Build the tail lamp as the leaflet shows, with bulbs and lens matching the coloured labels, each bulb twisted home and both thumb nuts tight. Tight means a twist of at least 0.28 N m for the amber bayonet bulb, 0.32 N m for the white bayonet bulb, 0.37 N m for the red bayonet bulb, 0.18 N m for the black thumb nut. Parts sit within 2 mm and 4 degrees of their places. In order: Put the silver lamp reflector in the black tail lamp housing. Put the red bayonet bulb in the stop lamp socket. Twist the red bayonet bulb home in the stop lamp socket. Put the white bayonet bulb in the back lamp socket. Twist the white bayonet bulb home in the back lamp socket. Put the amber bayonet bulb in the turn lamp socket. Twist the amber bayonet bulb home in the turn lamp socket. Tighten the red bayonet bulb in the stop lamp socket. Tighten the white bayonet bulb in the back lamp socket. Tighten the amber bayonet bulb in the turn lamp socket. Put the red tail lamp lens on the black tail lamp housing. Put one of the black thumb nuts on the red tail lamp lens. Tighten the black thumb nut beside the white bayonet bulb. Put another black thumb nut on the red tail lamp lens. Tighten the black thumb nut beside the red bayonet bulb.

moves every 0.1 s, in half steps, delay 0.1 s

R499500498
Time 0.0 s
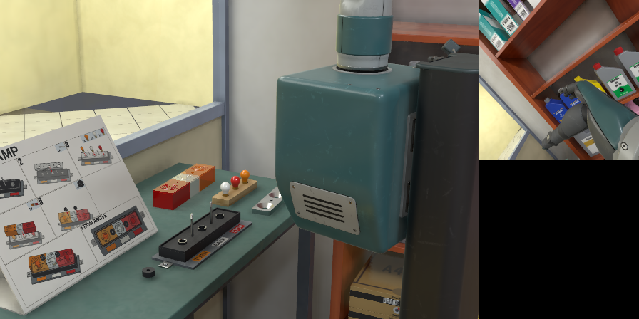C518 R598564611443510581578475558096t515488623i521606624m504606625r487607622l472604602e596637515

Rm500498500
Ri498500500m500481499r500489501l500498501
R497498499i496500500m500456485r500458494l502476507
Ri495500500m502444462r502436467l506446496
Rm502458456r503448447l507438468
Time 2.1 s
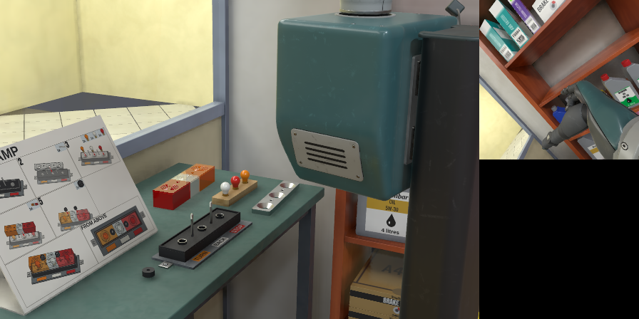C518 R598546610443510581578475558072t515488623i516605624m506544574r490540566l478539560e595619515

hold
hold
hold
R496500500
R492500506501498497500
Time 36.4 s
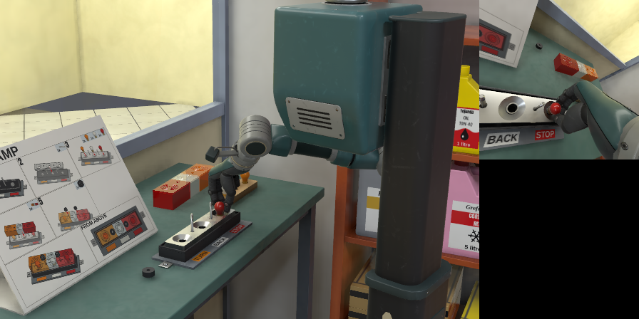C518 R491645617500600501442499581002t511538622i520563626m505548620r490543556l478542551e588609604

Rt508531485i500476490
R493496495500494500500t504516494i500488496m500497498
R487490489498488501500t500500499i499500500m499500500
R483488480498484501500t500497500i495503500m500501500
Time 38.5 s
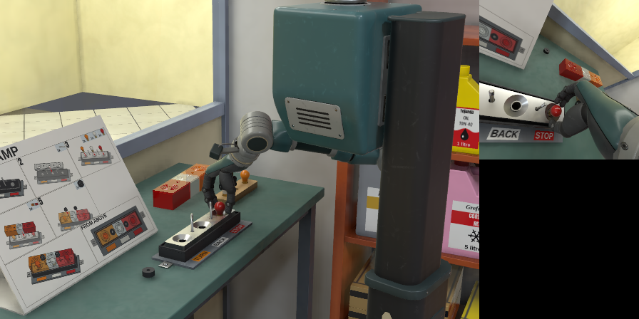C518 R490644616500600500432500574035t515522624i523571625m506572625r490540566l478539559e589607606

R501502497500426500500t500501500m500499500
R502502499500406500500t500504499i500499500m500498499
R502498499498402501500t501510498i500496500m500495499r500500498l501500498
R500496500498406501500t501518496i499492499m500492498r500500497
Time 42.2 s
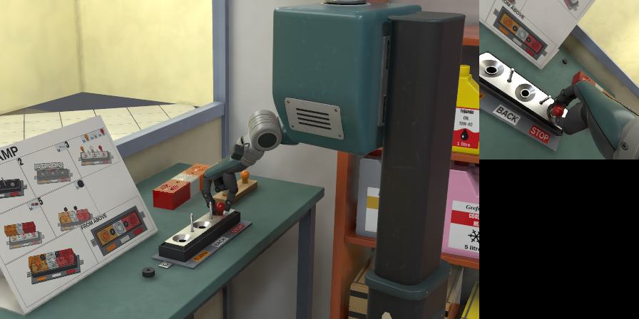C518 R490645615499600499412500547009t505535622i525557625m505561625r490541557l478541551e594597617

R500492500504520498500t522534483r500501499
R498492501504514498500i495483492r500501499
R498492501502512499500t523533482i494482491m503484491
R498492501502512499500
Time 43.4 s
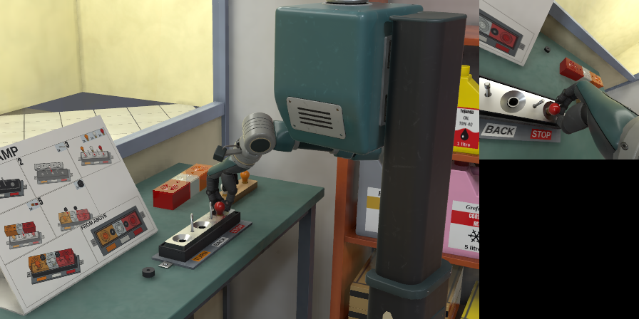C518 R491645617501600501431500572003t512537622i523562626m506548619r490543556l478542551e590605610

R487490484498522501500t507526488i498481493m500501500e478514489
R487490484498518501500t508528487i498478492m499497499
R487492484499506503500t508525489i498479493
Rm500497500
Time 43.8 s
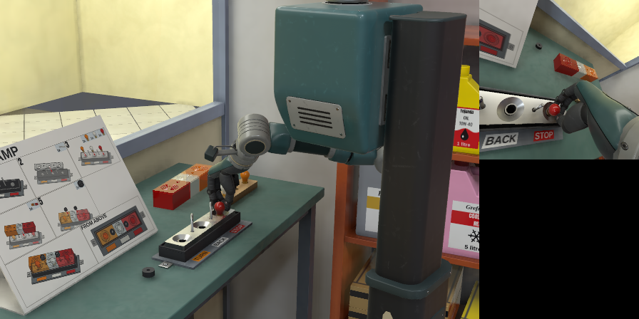C518 R491645617501600501442500581001t509539622i524561626m505549620r490543556l478542551e587607607

Rt509523491i497481493
R498498496500500500500t508519493i497483494m501500500
Rt508518493i498484494
Rt507519493
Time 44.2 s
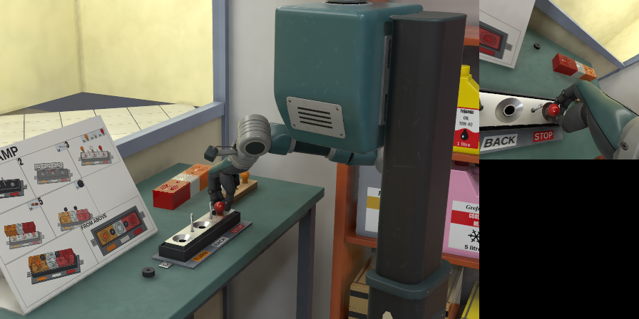C518 R491645618500600502443499582001t510538622i524560626m506549621r490543556l478542551e587607607

R496498493
hold
R501500497500500500500t507520492i496484494m499498500
hold
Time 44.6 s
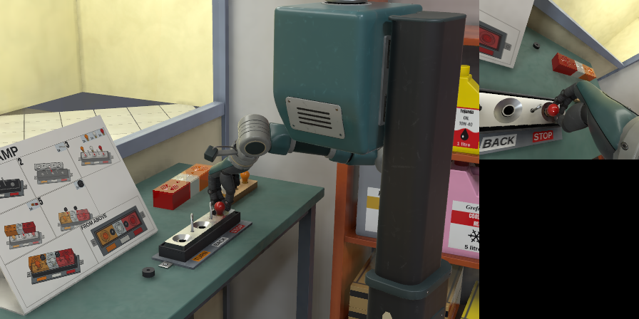C518 R491645618500600502443499582000t510539622i525559626m506550621r490543556l478542551e587607607

R499498494t507518493
hold
R501498497500500500500t507517493
hold
hold
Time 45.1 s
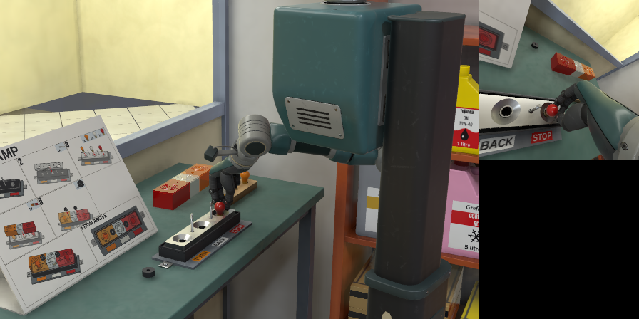C518 R492645619500600502444498583000t511542622i523555625m505551622r490543556l478542551e588607607

Rt505513494i498490496
Rm500496498
R494498485497494499500t504510495i499492497m500498499
R487494475496484500500t503497499i500502499m500506501r500498503l500500502
R484492470496478500500t503482503i501513501m500516503r500498507l501497505
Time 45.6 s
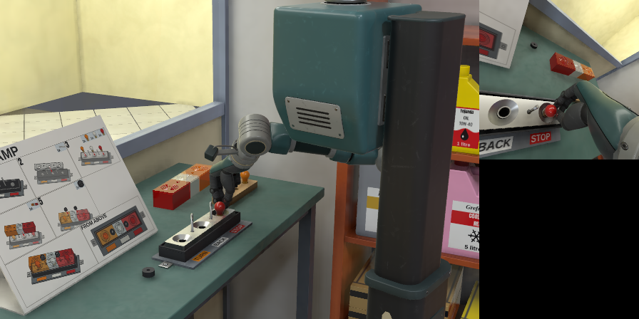C518 R492645619500600502443498582000t513545621i523554625m505553623r490543556l478542551e588607607

R484492470496480500500t503476503i501515500m501519503r500498506l501498508
R490494476496486500500t506474504i501515500l501498506
R496502484497490499500t510480503i500509500r500500502
Rt504493501i499503500m500501500r500500502l500500502
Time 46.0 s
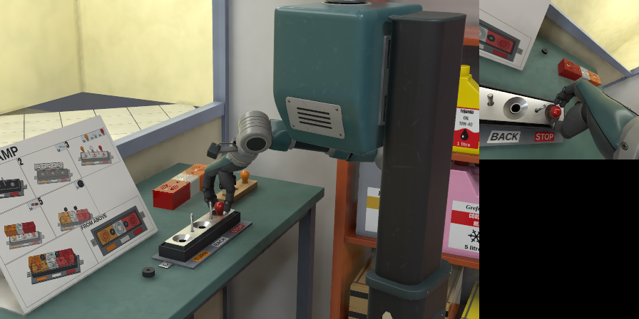C518 R489643615500600500434500575035t515521624i524570625m506572626r490541563l479539558e588606608

R504502498500498500500t500501500r500500502l500500501
R504500498t498505500i500499500r500500502
hold
Rt499503500m500499499r500499501
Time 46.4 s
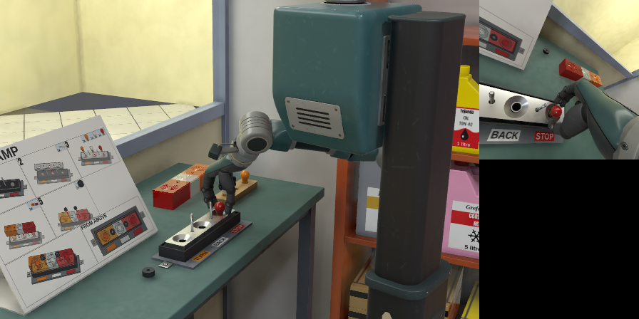C518 R490644616500600500433500574037t516520624i524572625m506572626r490541565l479539560e588605609

hold
Rm500499500
R500498496
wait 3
R499480498t500497500i500503500m500503500
R499460503500498500500
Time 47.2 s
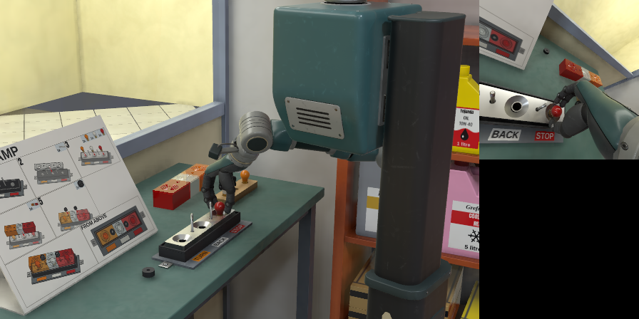C518 R490643615500600500433500574034t515522624i524572625m506571625r490540566l479539560e588605609

R501450524500484500500
R504450547500466500500
R507468578500448500500
R508488597499436498500
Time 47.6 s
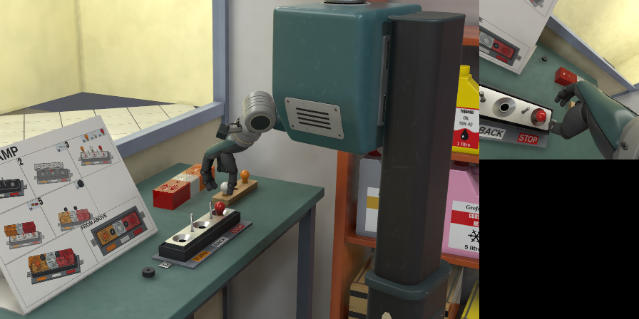C518 R490633623500600500421500561040t515519624i524574625m506574625r490540566l479539560e590599615

R508496602498434501500
R508496597499436503500e515418551
R509504595499438503500e495442539
R508514593499442503500
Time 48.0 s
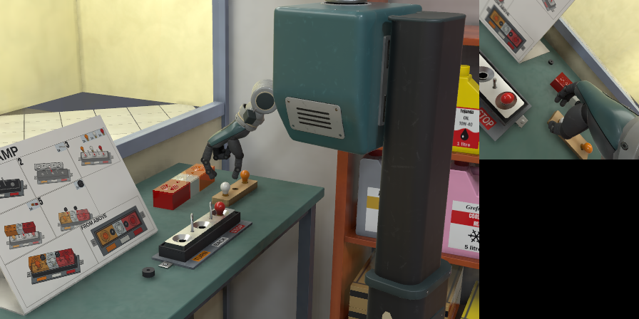C518 R492633645501600500401501517040t515519624i524574625m506574625r490540566l479539560e596581628

R506534567499456503500
R502556535501476502500
R502558508501490502500
R502544499
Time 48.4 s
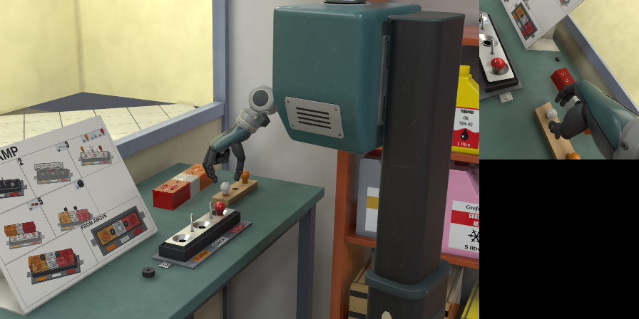C518 R492642657500600499400500490040t515519624i524574625m506574625r490540566l479539560e590581630

R501524497
R501510497502500499500
R501500497
hold
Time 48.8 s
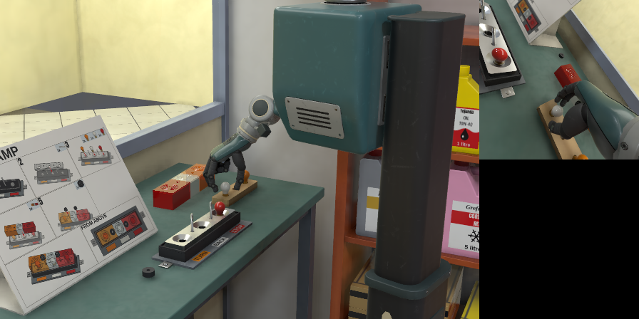C518 R492647657500600500401500489040t515519624i524574625m506574625r490540566l479539560e589583629

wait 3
R499498498
hold
hold
Rt500501500i500499500m500499500
R498498496t500507500i500494500m500493500
Rt500512500i500489500m500488500
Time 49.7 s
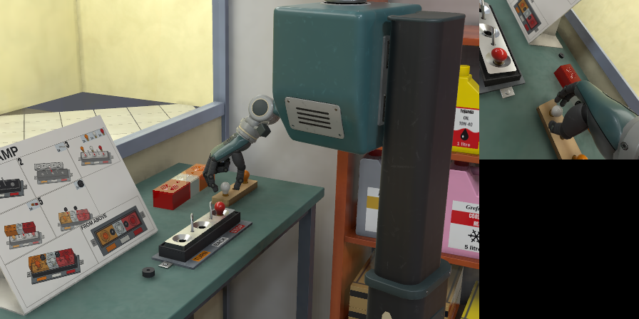C518 R492647658500600500401500489039t515519624i524574625m506574625r490540566l479539560e589583629

Rt500511500i500489500m500488500
R501498497t500510500i500490500m500494500
Rt500498500i500495500m500499499
Rt500503498i499499499m500497498
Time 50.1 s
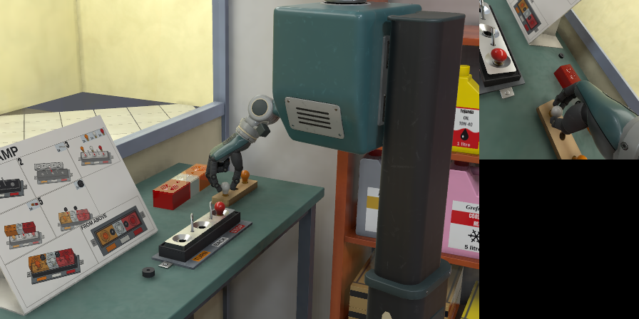C518 R492647657500600500401500489019t515529625i524563626m506563626r490540566l479539560e589583629

R501494497t501511496i499497498m500493497r500501498l500500498
R501478497t502519494i499495498m500491497r500500497l501500497
R500456496t502517495i499493498
R493434481500496500500r500500497l501501497
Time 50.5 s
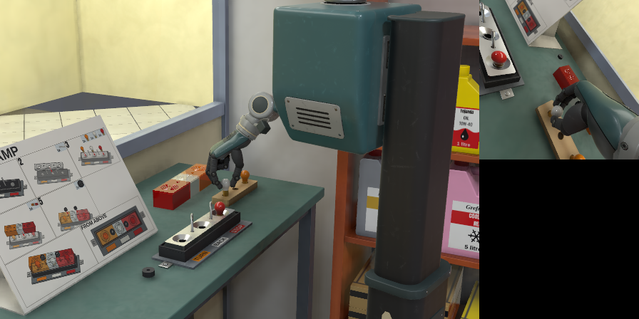C518 R492644658500600500401500489017t515530623i524563625m506562625r490540563l479539558e589583629

R484424461500494500500t501515496i498492498r500500497
R470442430500492500500l500500498
R459466404500490500500t501516495m500491496r500500497l500500498
R454486391500488500500t501517495i499492497l500500498
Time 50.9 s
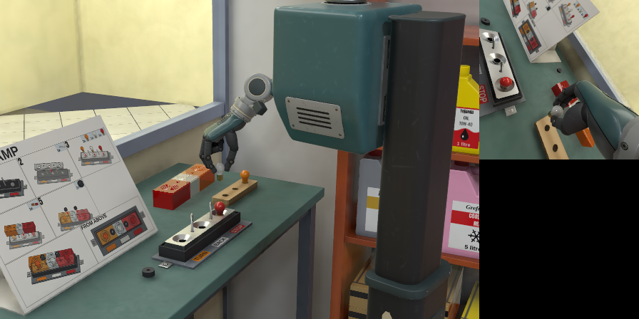C518 R488631647500600500401500484017t516530624i523563625m506562625r490540560l479540555e590579631

R453494389500488500500r500501497l500501498
R460498388499488498500l500501498
R464498388500486500500
R476498384498486501500r499501499
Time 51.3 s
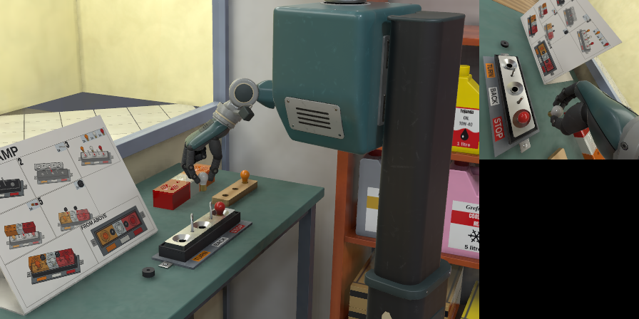C518 R478629623500600500403501476017t516530624i524562625m507562625r490541557l479541552e583584630

R490502386498486501500l500501499
R512512401500486500500
R525524422500488500500r500501499
R520534456500492500500
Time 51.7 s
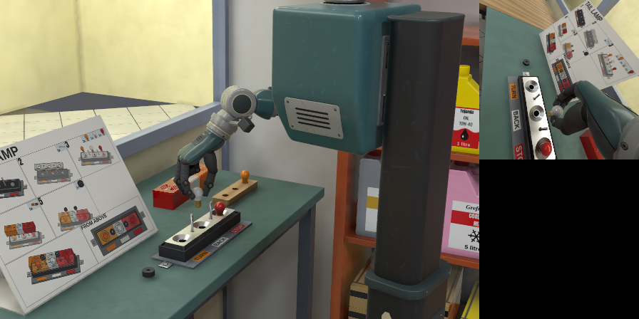C518 R478631601500600500406500466017t516530624i524562625m507562625r490542557l478542551e579590627

R508534485
R499520498
R499508498
hold
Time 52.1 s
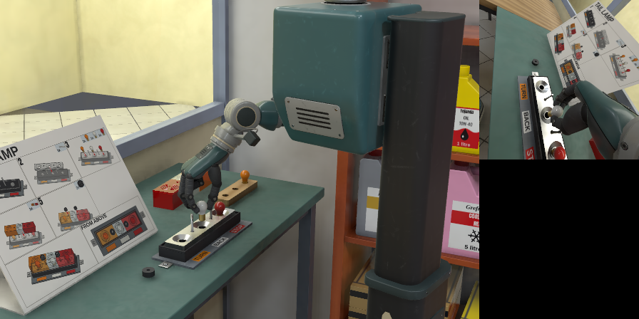C518 R480637597500600500407500463017t516530624i524562625m507562625r490542556l478542551e581592625

hold
R501508497
R501516497
R501514497
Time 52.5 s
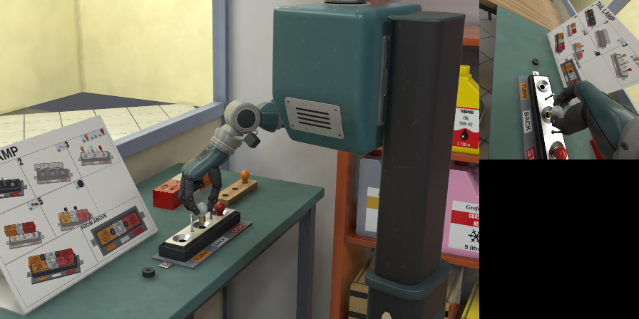C518 R480638597500600500407500463017t516530624i524562625m507562625r490542556l478542551e581592624

R499508498
R499508498
R501510497
R501510497
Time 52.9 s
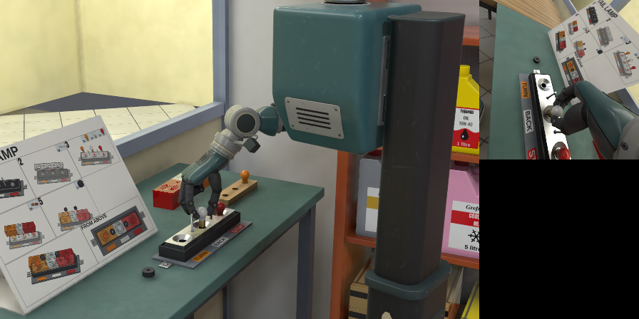C518 R480641597500600500407500463017t516530624i524562625m507562625r490542556l478542551e581593624

R501510497
R501510497
R501510497
R501508497
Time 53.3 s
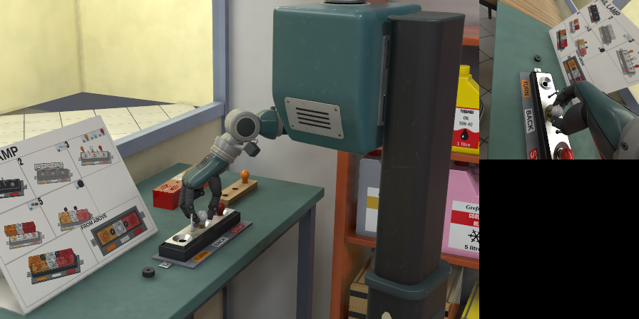C518 R480643597500600500407500463017t516530624i524562625m507562625r490542556l478542551e582594623

R501506497
R501504497
hold
hold
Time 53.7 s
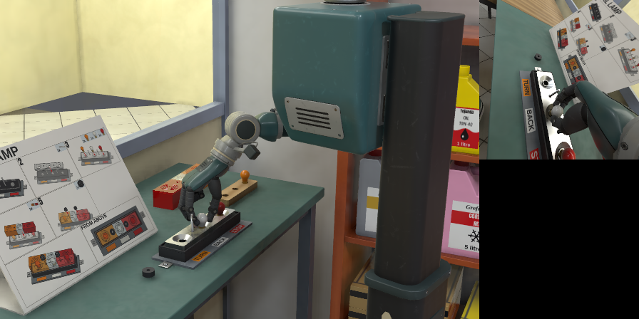C518 R480644598500600500407500463017t516531624i524562625m507562625r490542556l478542551e582594623

R502500495500530500500
R502500495502562499500
R501500493502584499500
R499500494502598499500
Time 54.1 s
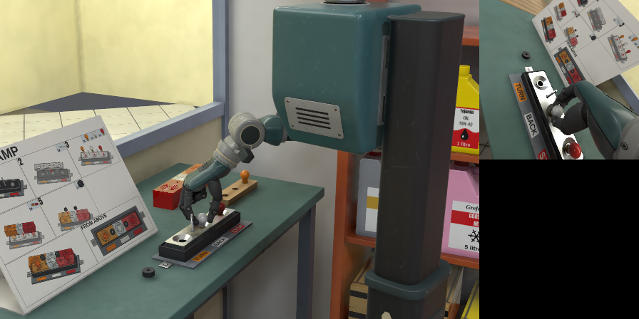C518 R480644597500600500400500492017t514531624i524562625m507563625r490542556l478542551e584598619

R500500496500604500500
R500500496502604499500
R500498496502592499500
R500498496502574499500t502513496i499494498m499492497r500501500e453538432
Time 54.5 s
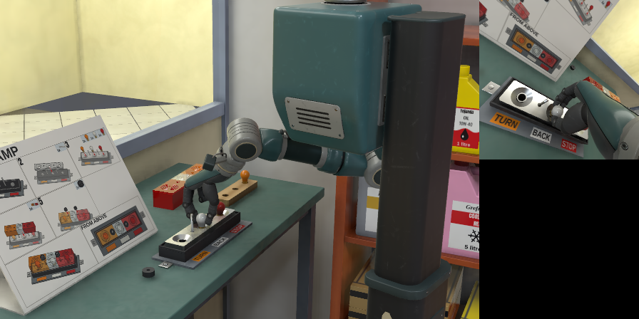C518 R480644597500600499422501563017t514531624i524562625m507563625r490542556l478542551e580613601

R500496496502542499500t501504499i500498500m500497499
R500496496502506499500t500499500i500501500m501500500r500499500
R501496497502456499500t501499500i500501500m500501500r500499500
R501498497500416500500t501498500i500502500m500501500
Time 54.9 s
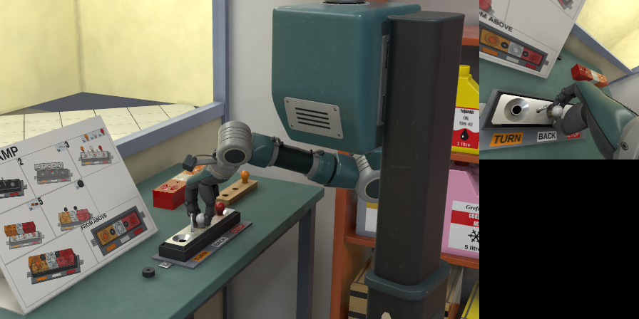C518 R480644597500600500435500576020t513530624i524564625m507565626r490542556l478542551e575617592

R502498499498396501500t500498500i500502500m500501499
R501498497498392501500t500495500i500505500m500505499r500500501l500499501
R499498498498394501500t501496500m500506499r500498503
R500496500498400501500t501496500r500499506l501498505
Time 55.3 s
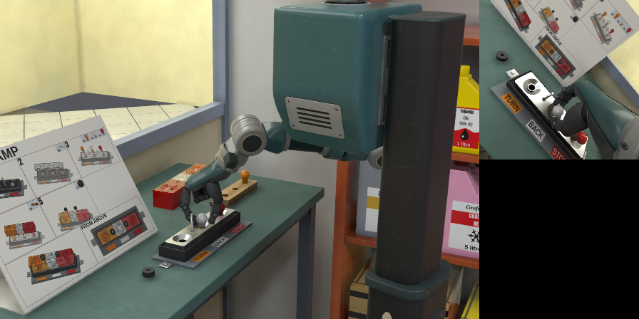C518 R480644597501600501401501511027t514526624i524567625m507568625r490542557l478541552e583605611

R499494503497436504500m500501500l501499503
R498496501497476504500i499501500r500500503l501498504
Rr500500502l501499503
Rr500500502
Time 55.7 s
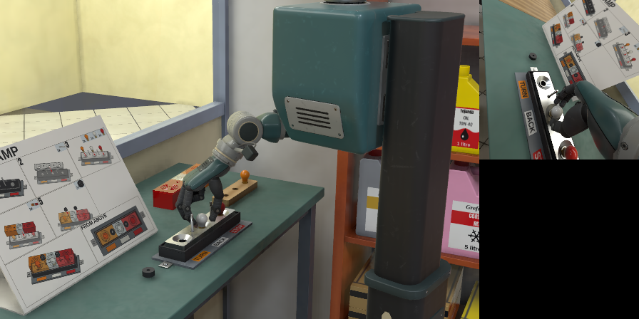C518 R480644597500600500404500472032t515524624i524570625m507571625r490540562l479539556e583595622

Rr500500502l500500502
Rr500500502
R501500497r500500502l500500501
R501502497l500500501
hold
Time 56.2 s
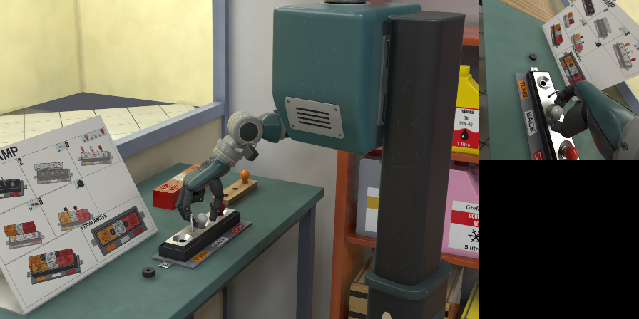C518 R480644597500600500404500473032t515524624i523570625m507571625r490540565l479539559e583595622

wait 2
Rt500503500i500496500m500496500
R499498498t500509500i500491500m500490500
Rt500510500i500489500m500489500
Rt500510500i500490500m500490500
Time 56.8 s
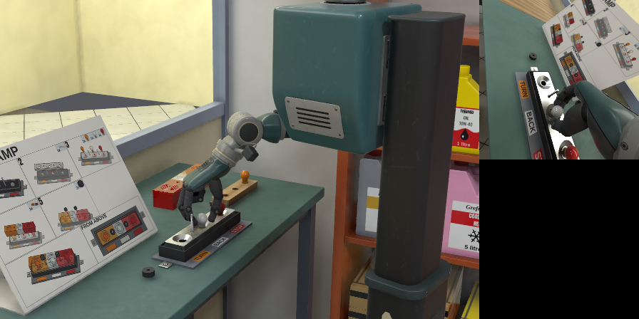C518 R480644597500600500404499473021t515528624i523565625m507565625r490540566l479539559e583595622

Rt501504499i500498499m499498499
R502500499501504497500t502519493i498492496m499492495r500500498l500501498
R502500499501518497500t504533485i497486493m499486491r500500497l501500497
R501498497500530500500t505535483i497482493m499483491l501501497
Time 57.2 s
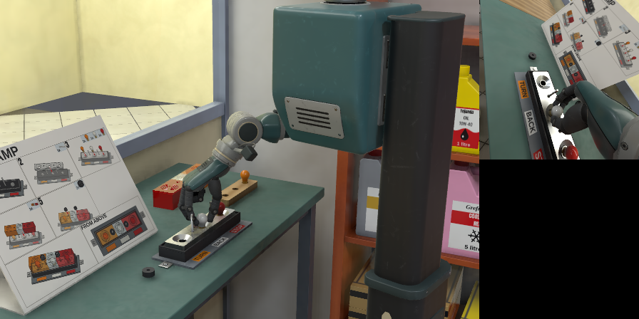C518 R480644598501600500403501475017t515531624i524563625m506563625r490540565l478539558e583595622

R501496497501536502500t505535484i497481493m499481492r500500497l501501497
R499496498503538501500r500500497
R499496498502538499500t507533484i497481493m498481491l500500498
R499496498500538500500t509534484r500500497l500500498
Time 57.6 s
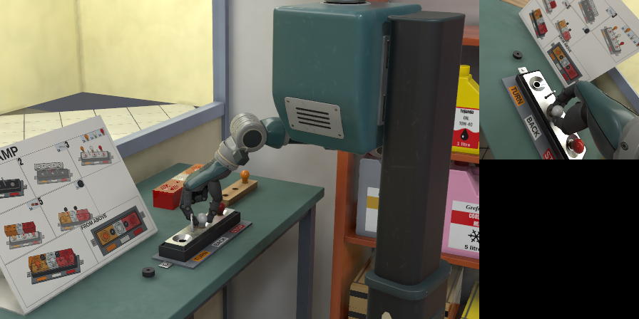C518 R480644597500600500400500502015t511532623i523561625m508563625r490540561l479540555e584600617

R500496500502540499500
R499496498502540499500t511534484r500501497l500501498
R497496499503540501500
R500494500503540501500e487524471
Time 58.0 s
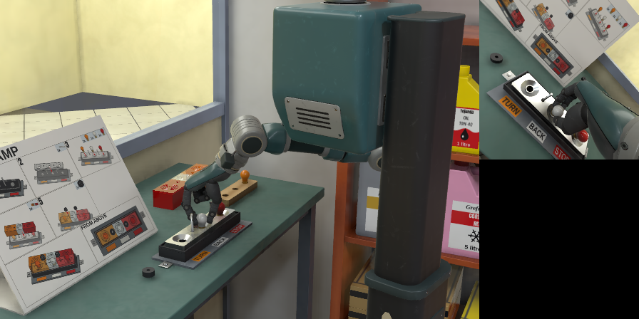C518 R480645597500600499405501530013t509533623i524560625m504562625r490541558l479540552e584606610

R500494500502536499500t514534484r499501498l500501499
R498494501502534499500
R500494500502534499500
R500494500502534499500t516534484i496483493m502482491r500501499
